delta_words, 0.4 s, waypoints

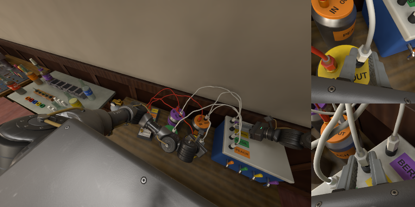R 529 602 310, -48 61 63, 79 -1 61, 21. L 268 624 218, 63 66 42, 56 -1 -83, 21. Base. Camera 1611, 0 77 64, 100 0 0

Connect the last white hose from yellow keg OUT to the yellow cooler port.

R down 25 away 1 tipaway 0 close 21 L left 2 down 25 away 1 tipaway 0 close 21 B500500500
